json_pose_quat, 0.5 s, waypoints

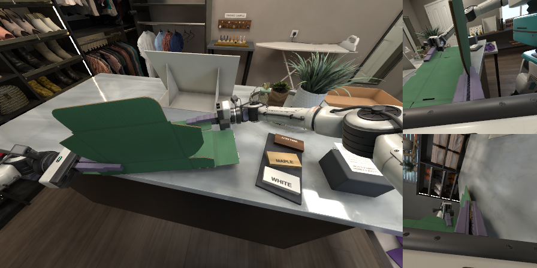R 589 47 64, 2 98 -22, 15 -22 -96, 4. L 383 251 69, 3 -99 -10, -100 -2 -8, 3. Base. Head 0 45. Camera 151 -1 431, 71 0 -70, 0 -100 0
{"right": {"position": [0.589, 0.047, 0.064], "rotation": [0.623, -0.778, -0.051, -0.054], "gripper": 0.004}, "left": {"position": [0.383, 0.251, 0.069], "rotation": [0.448, 0.513, -0.538, 0.497], "gripper": 0.003}, "base": [0.000, 0.000, 0.000], "head": [0.001, 0.779]}

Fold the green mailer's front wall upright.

{"right": {"position": [0.581, 0.057, 0.104], "rotation": [0.593, -0.768, -0.184, -0.158], "gripper": 0.000}, "left": {"position": [0.382, 0.254, 0.059], "rotation": [0.453, 0.520, -0.530, 0.494], "gripper": 0.000}}
